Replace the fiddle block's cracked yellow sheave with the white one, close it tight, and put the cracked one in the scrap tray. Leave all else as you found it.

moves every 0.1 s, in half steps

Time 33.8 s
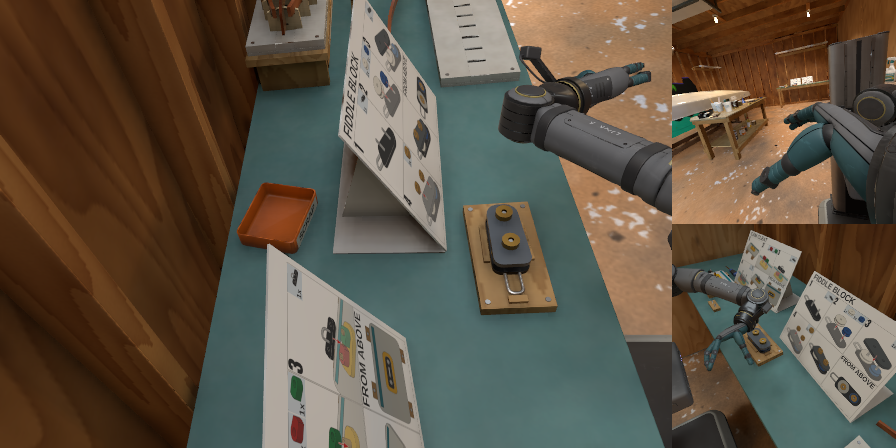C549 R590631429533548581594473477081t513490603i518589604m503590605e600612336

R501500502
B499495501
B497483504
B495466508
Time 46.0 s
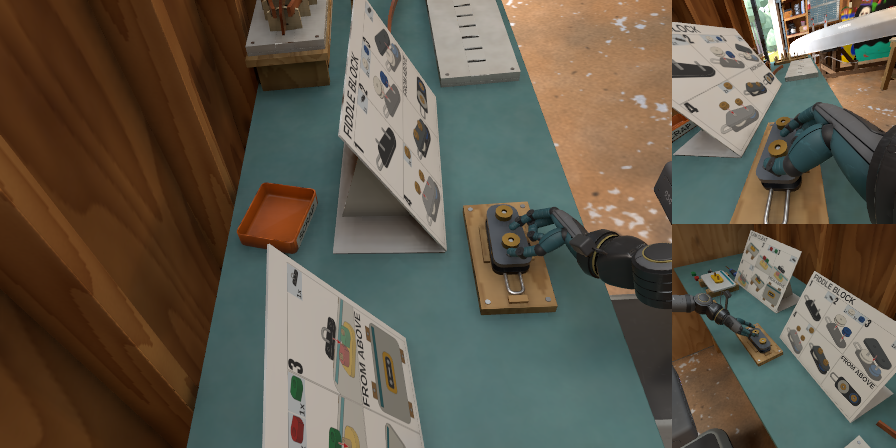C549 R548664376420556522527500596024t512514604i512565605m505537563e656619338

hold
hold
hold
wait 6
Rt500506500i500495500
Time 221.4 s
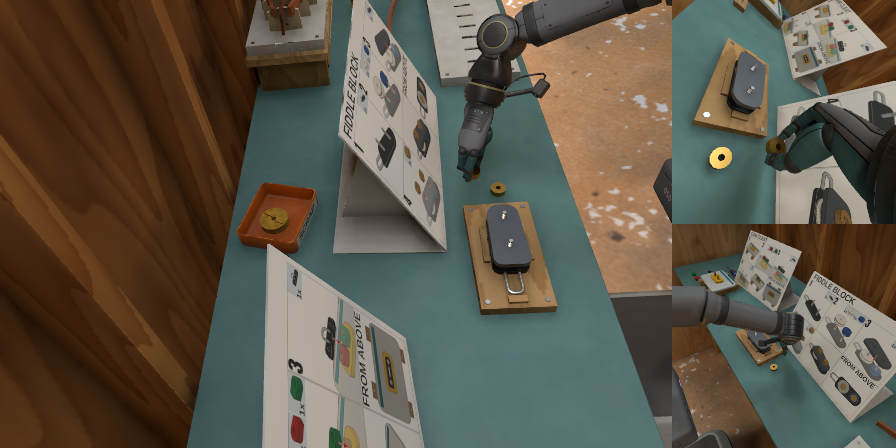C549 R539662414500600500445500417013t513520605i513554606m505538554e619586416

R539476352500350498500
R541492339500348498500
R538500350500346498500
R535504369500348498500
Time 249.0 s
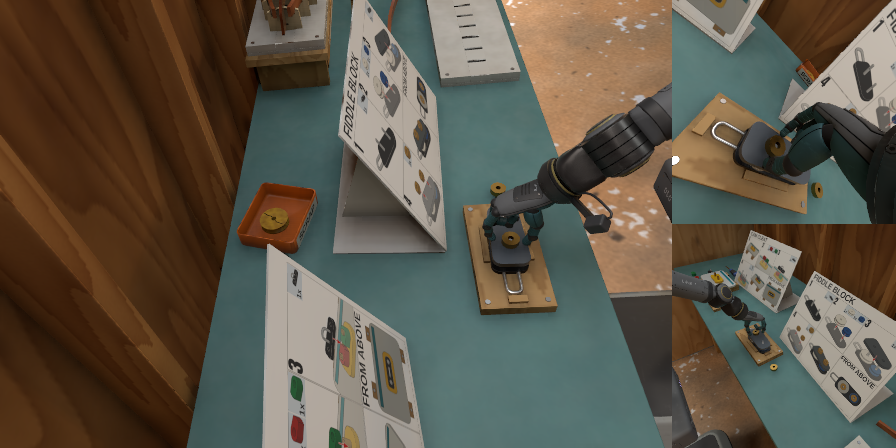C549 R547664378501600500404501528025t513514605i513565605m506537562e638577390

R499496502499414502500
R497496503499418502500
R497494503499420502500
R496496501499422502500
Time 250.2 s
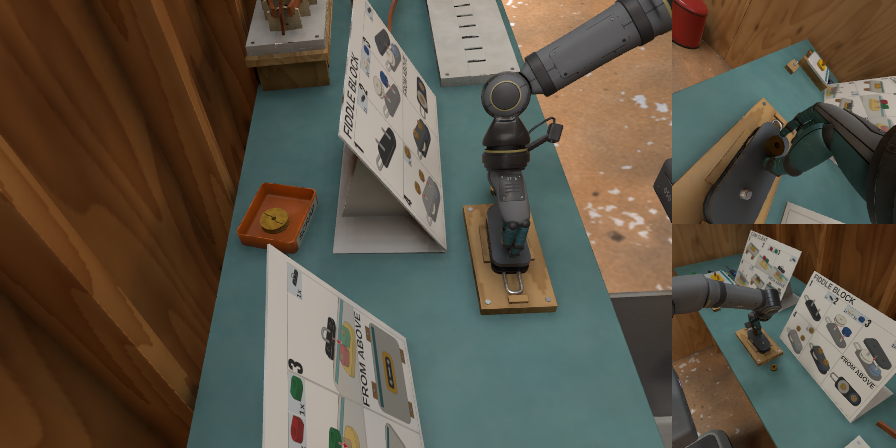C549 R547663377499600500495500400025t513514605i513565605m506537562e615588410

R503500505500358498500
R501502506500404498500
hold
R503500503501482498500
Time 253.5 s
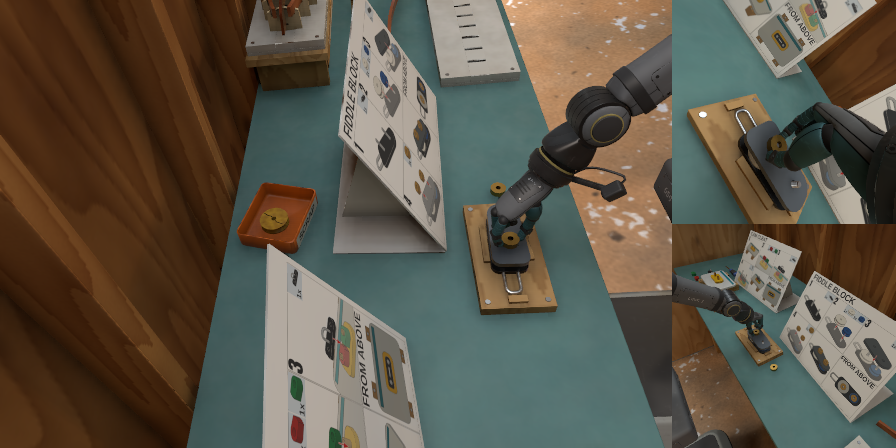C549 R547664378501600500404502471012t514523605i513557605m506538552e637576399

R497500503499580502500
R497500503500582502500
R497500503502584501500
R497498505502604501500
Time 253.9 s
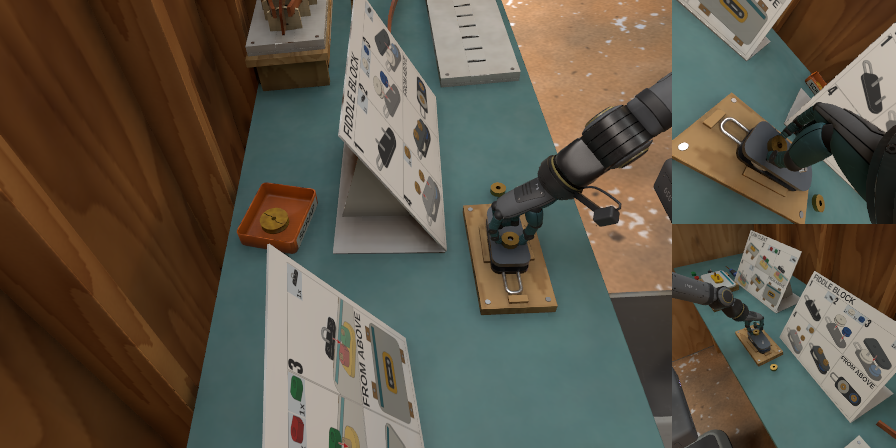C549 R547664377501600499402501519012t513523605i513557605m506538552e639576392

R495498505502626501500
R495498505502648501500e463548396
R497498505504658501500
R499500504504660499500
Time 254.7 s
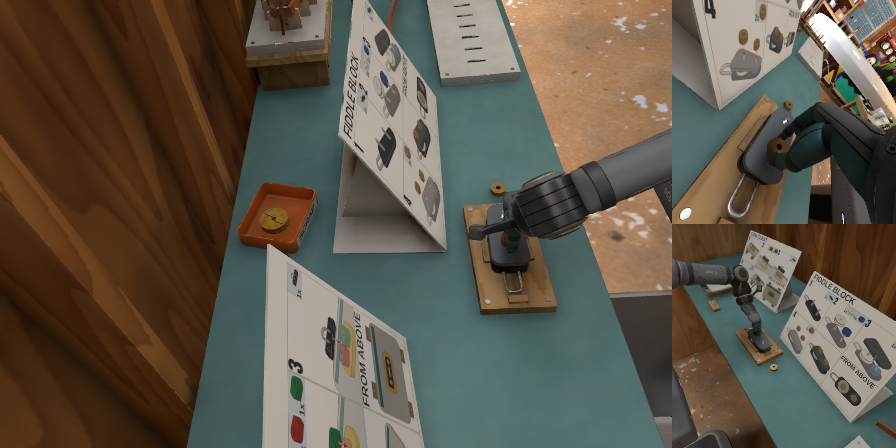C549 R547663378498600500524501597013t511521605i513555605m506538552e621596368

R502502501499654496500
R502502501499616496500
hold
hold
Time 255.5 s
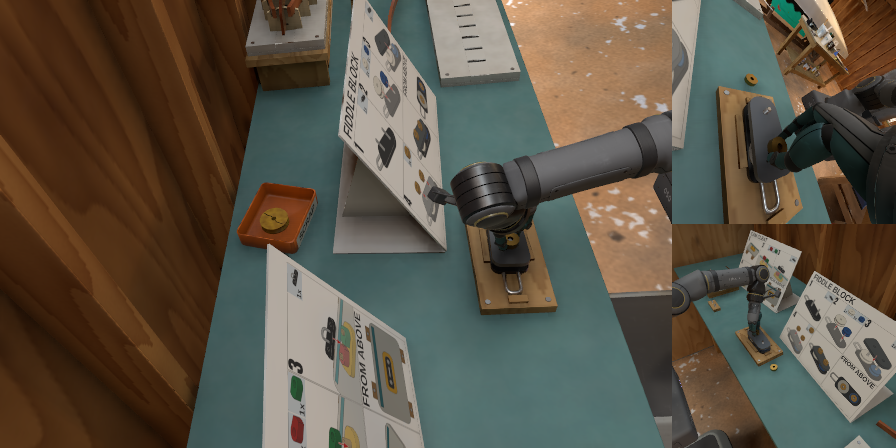C549 R547664378500600500576500565012t512522605i512556605m506538552e606610372

Rt502508499i501495499
Rt499501500i500499500
Rt499499500i500501500
Rt500499500i500502500
Rt500498500i500502500
Rt500498500i500503500
Rt501492499i500507500m500499503
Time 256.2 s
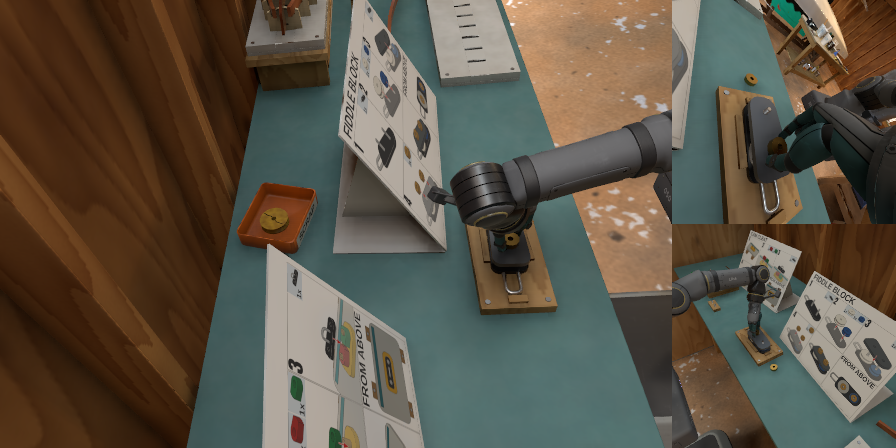C549 R547664378500600500576500564017t511519605i512559605m506538552e606610372

Rt501494499i500506500m500498506
Rm500499507
Rt501499500m499499506
R500498502500478500500m499500504
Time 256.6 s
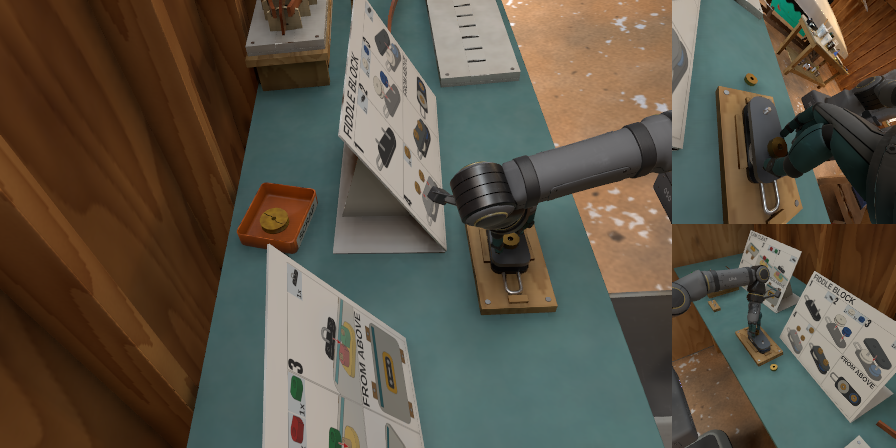C549 R547664378500600500576500565025t512513604i512564605m505536560e606610372

R500498502500434500500m500500503
R500498502500388502500
R501498504500358502500
R499498504502344500500
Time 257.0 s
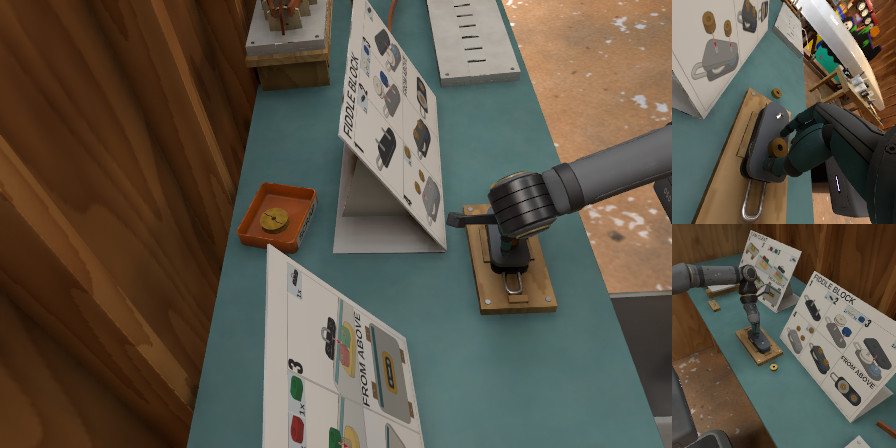C549 R547664378499600499531501595025t512513604i512565605m506536562e615602368

R499498504502340500500
R499498502502340500500
R500498500500340500500
R500500500500340500500
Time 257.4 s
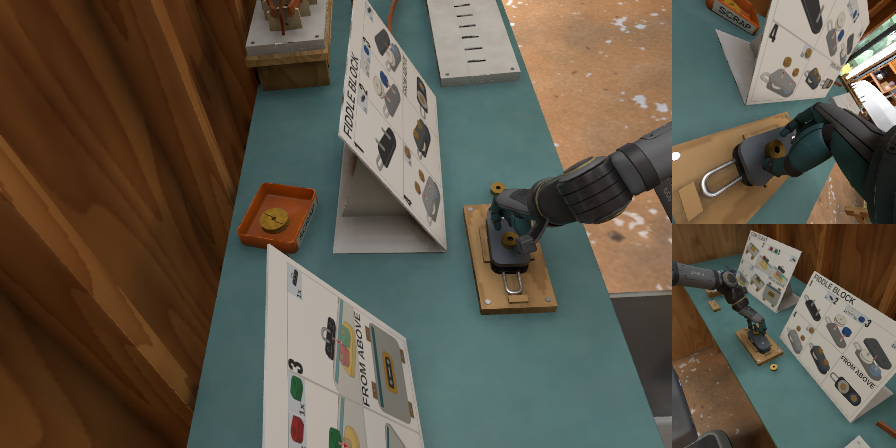C549 R546664379500600500449500586025t512513604i512565605m506536562e630586372

R501500498500338500500
R501500498500348502500
R501500498499370502500
R500498498499394502500
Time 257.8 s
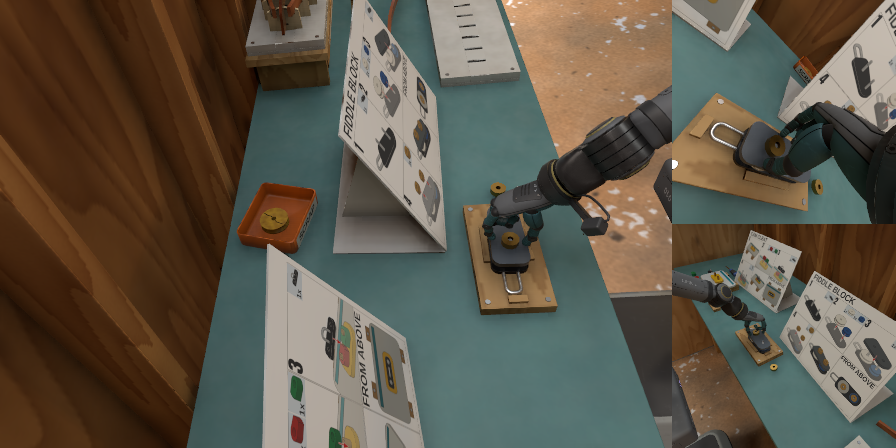C549 R547664378501600500403501525025t512513604i512565605m506536562e638577387

R498496500499410502500
R497496503499418502500
R497496505499420502500
R497496503499420502500
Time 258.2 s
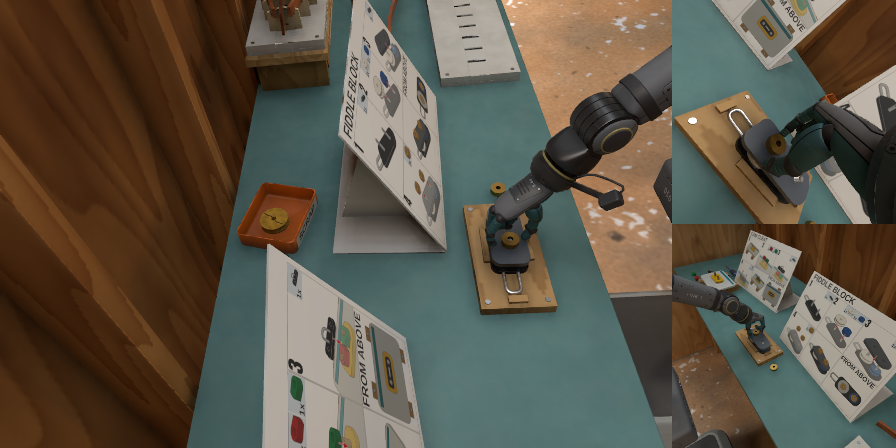C549 R547665378501600501402501480025t512513604i512565605m506536562e637576397

R496494501499420502500
R498496499498408500500
R497496497498384500500
R497496497496362501500
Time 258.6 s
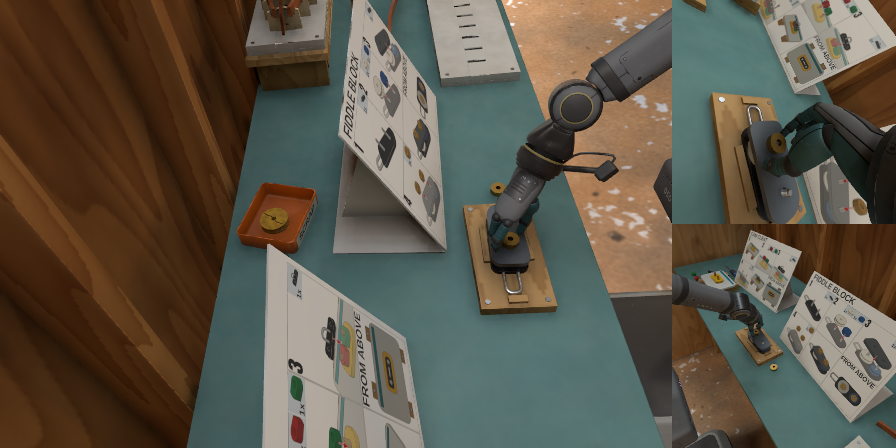C549 R547664378501600502425502434025t512513604i512565605m506536562e633577404

R497494497496348501500
R498496499496342499500
R500498500496340499500
R503500503498340499500e389592510
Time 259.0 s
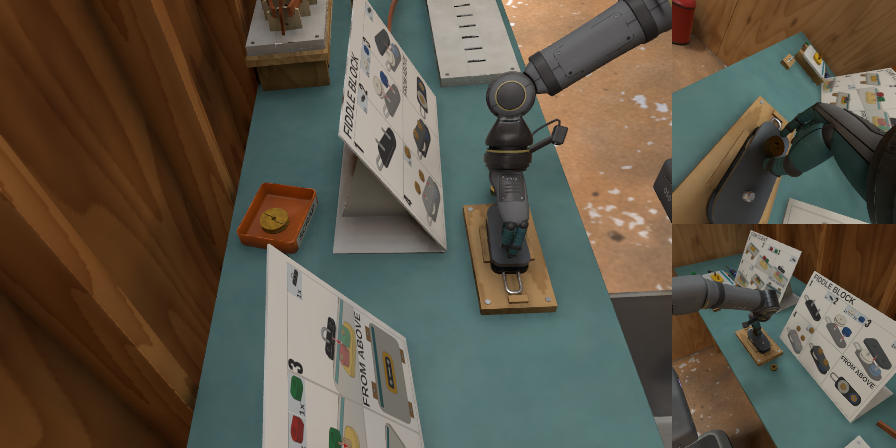C549 R547664377499600500499500400025t512513604i512565605m506536562e618586411

R503500505500340498500
R503500505500366498500
R503502503501412498500
hold
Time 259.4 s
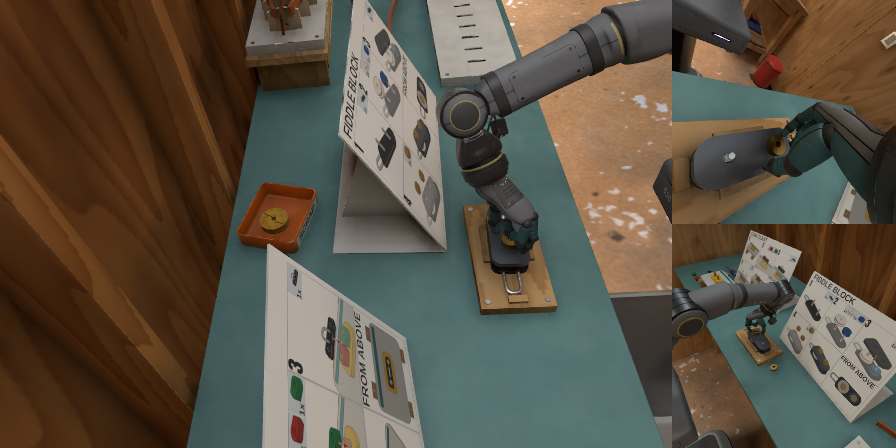C549 R547664377500600500562500422025t512513604i512565605m506536562e604599410

hold
R500500502
hold
hold
R500498502500494500500
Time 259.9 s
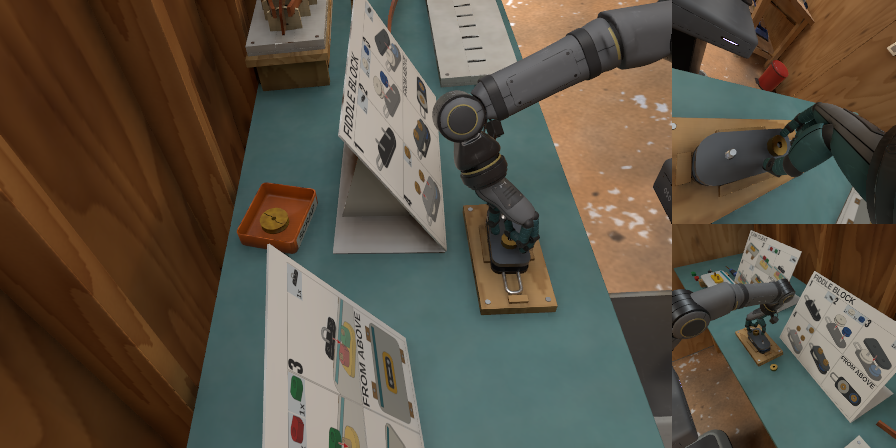C549 R547664378500600500565500424025t512513604i512565605m506536562e603601409

R500498502500488500500t500503500i500497500
Rt500505500i500495500
Rt500505500
R500500500t500505500i500495500
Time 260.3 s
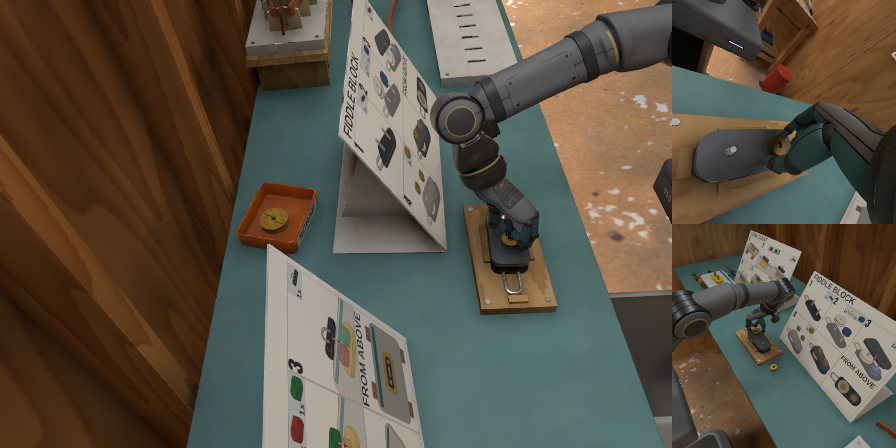C549 R547664378500600500569500427018t513518604i512560605m506536562e602602408

Rt500504500i500495500
Rt500504500i500495500
Rt500504500i501500500
Rt500504500i500501500
Rt500501500i500498500
Rt500504499i500492499m500500499
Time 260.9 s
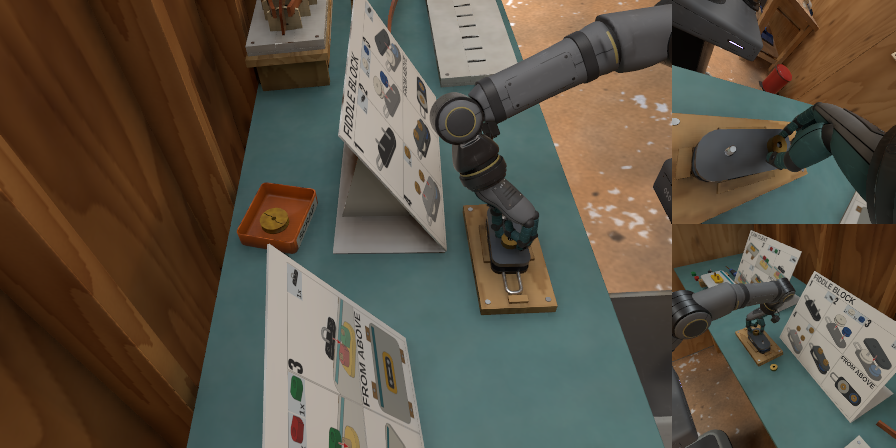C549 R547664378500600500569500427013t513522605i513559606m506536562e602602408

Rt501508498i502487497m500500497
Rt501511497i502485496
R499498502500506500500t501511497i502487496m500500497
R499498502500544500500t501512497i502486496m500500497
R499498502500588500500
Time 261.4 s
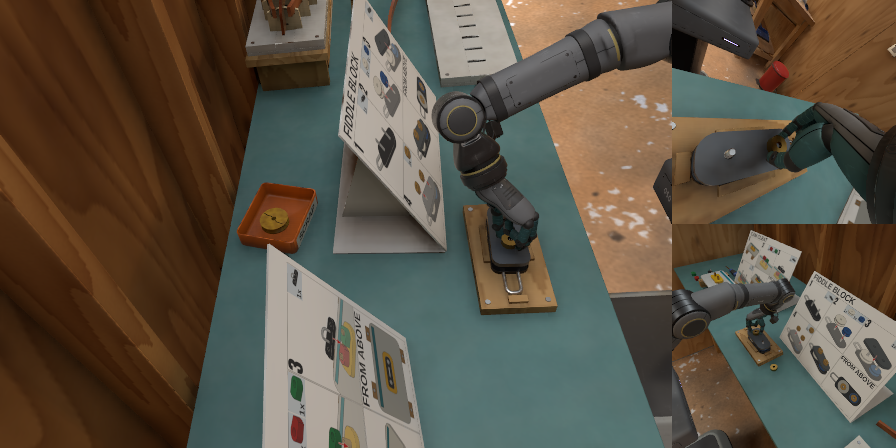C549 R547664377500600500561500421011t513523604i513556605m506537558e603601409

R499498502500626500500m500500497
R499498502500644500500
R499498502498650500500
R499498502498652500500m500500498
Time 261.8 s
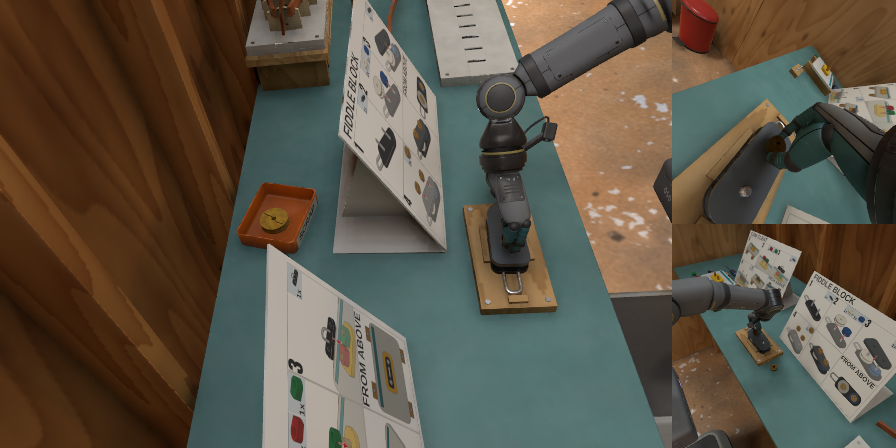C549 R547664377500600500491500400012t513522605i514555605m506537555e615588412

R499500504500652500500
R499500504500648500500
R499500504500632502500i501488497m500501498
R499500504500616502500
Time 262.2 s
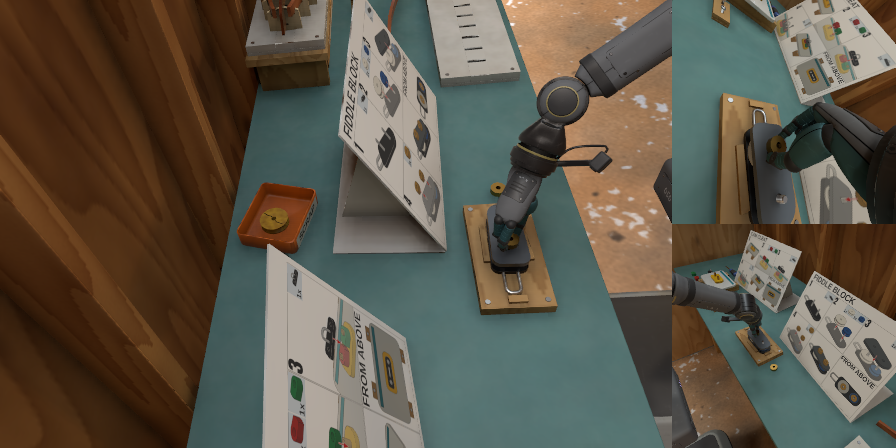C549 R547664377501600500429501429012t512522605i514555605m506537554e630578406

R499500504500602502500t502514496
R499500502500592502500
R499498502499584502500
R498498500499580502500t501512497
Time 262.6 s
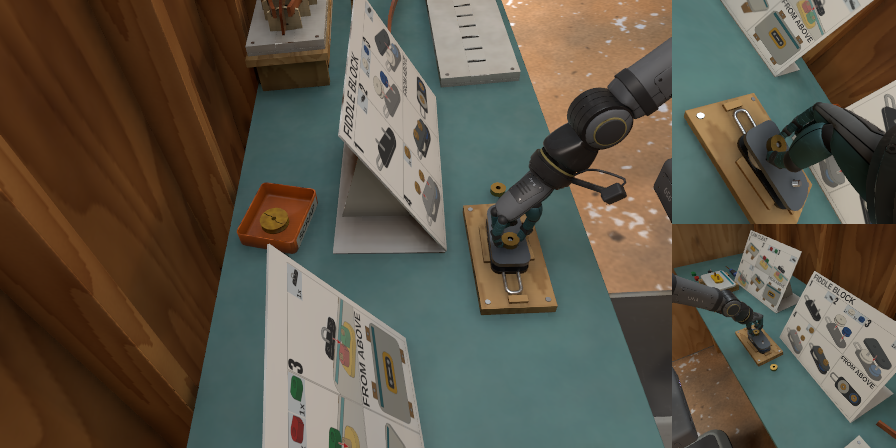C549 R547664378501600500402501479011t514523604i513556606m506538553e637576399

R498500500498582500500
R496500501500594500500
R497498503500610502500
R495498503502626501500
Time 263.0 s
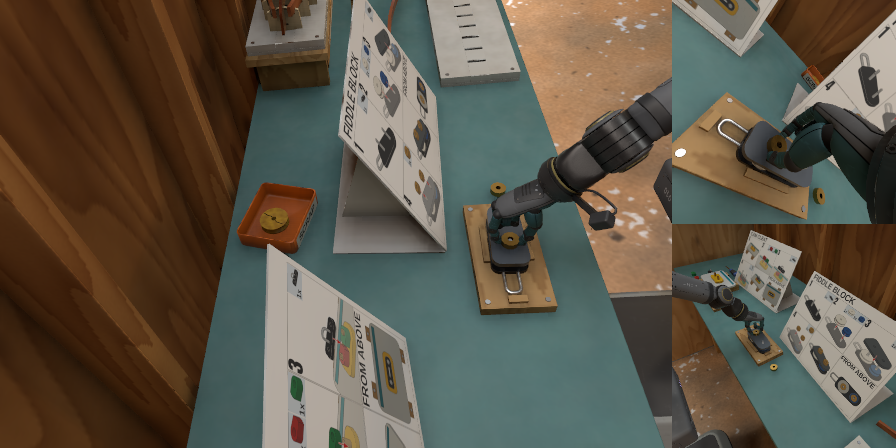C549 R547664378502600499404502529012t513523604i513556606m506538552e638577391

R495498505503640503500e471540402
R497498505502648501500
R499498502502652501500
R500500502502652500500
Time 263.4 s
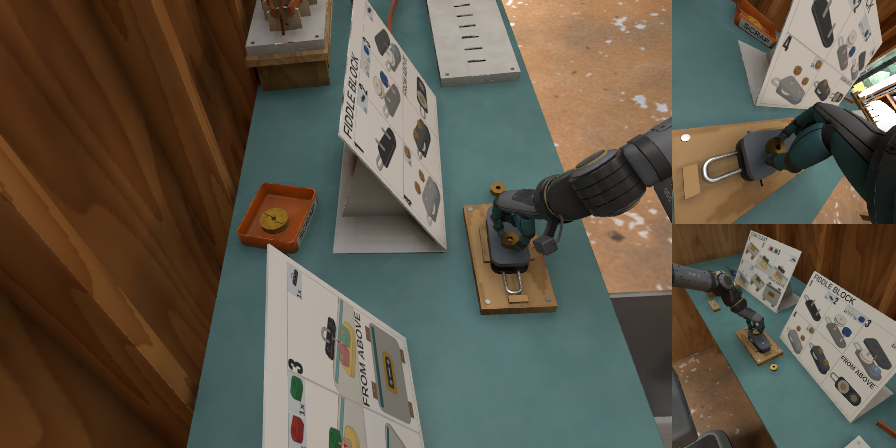C549 R547664378499600499452500588013t512520605i513554605m506538552e633583376

R500502502502652500500
R502502501500652498500
R502504500500652498500
R502504500499622496500
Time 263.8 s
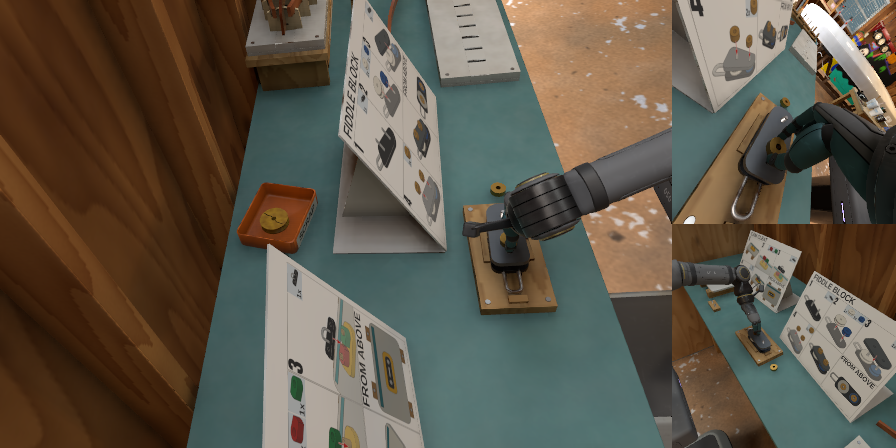C549 R547664378498600501531500595013t511521605i513554605m506538552e619597368

R502504500499578496500t505515496i501490497
hold
R502502501497514497500
hold
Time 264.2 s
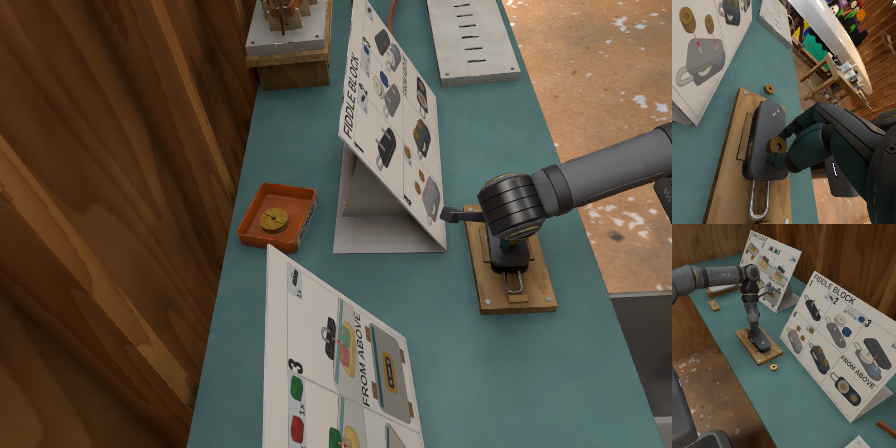C549 R547664378499600501553500585012t512521605i513555606m506538552e612605368

hold
hold
Rt503510498i501492498
Rt501503500i500498500
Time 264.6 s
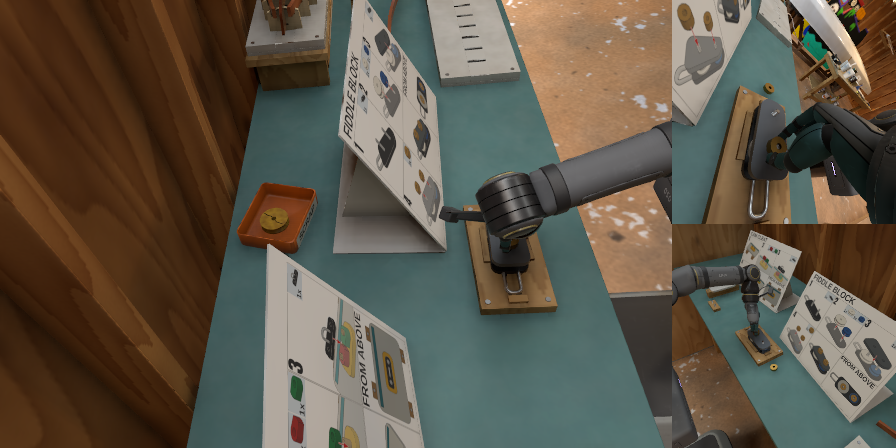C549 R547664378500600500553500585013t512521605i513555606m506538552e611605369

Rt500499500i500501500
Rt500499500i500501500
Rt500498500i500502500
Rt501498500i500502500
Rt501494500i500507500m500500502
Rt501494500i500507500m500500505
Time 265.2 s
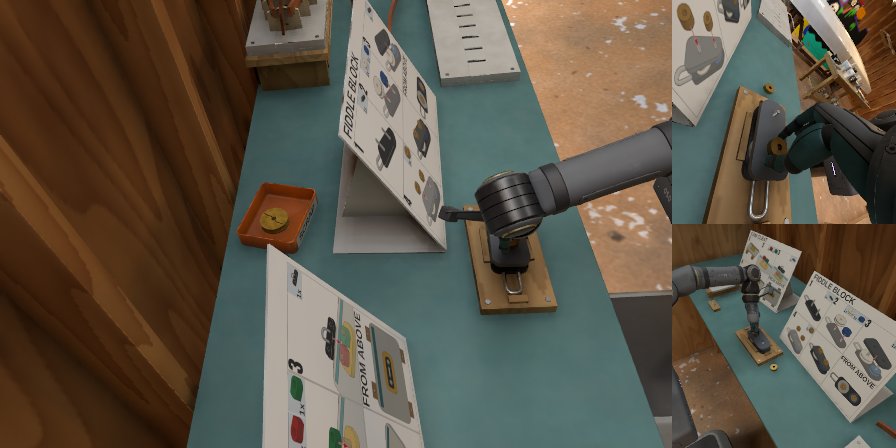C549 R547664378500600500553500585017t512518605i513558606m506538552e611605369

Rt500496500m500500506
Rm500500505
Rm499500505
Rm499499504
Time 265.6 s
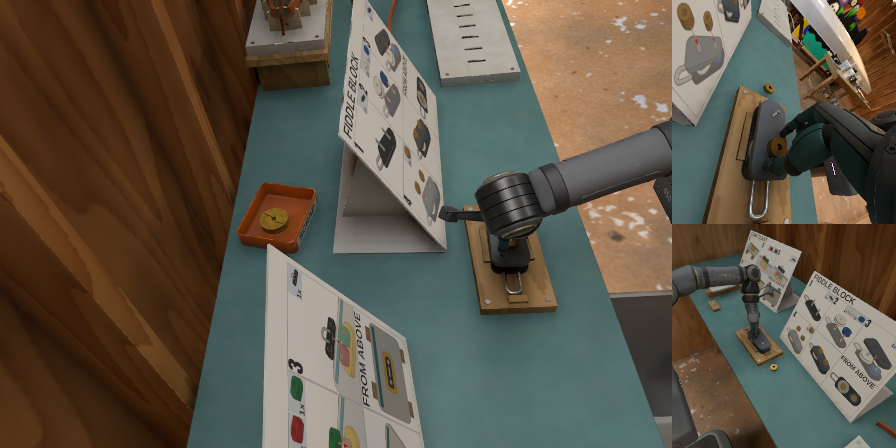C549 R547664378500600500553500585025t512513605i513564606m506537559e611605369

Rt500501500
hold
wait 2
R501486510500454500500
R501472518500410500500
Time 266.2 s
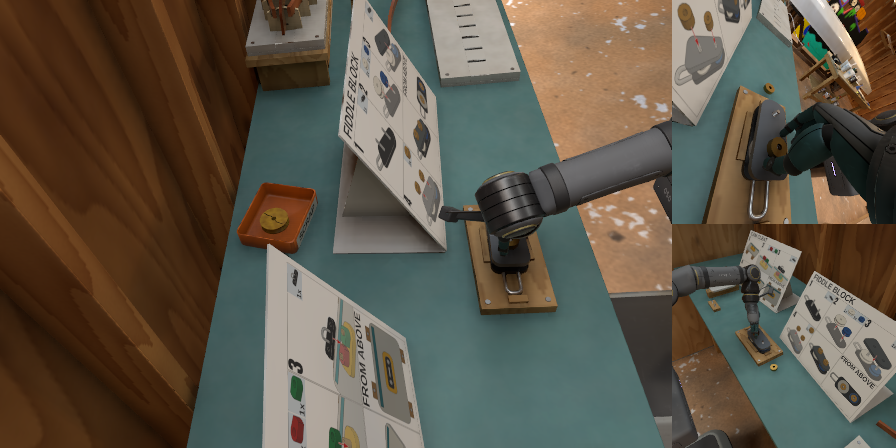C549 R547664378500600500553500585024t512514605i513565606m505536562e612604369

R503462528500370500500
R504462540500354500500
R507472560500348500500
R510484578500346500500
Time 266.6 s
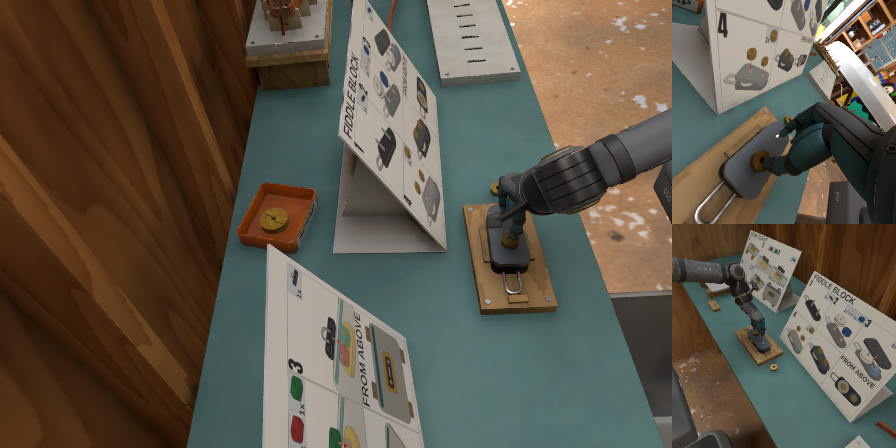C549 R547658384500600500482501598024t512514605i513565606m505536562e628587373

R513494590500344500500
R515500591500348500500
R514502577500372502500
R511500561500400502500
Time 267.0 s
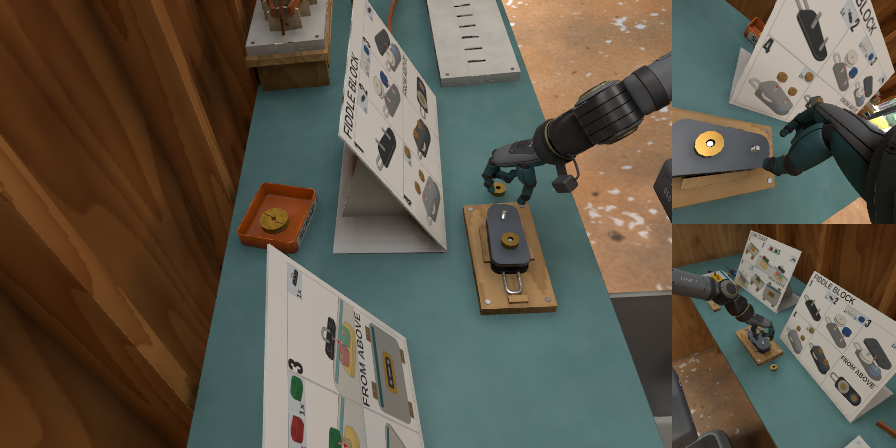C549 R549658396501600499421501562024t512514605i513565606m505536562e642575393

R509498549500422502500
R505498544500432502500
R505500544500436502500
R502500541500436502500
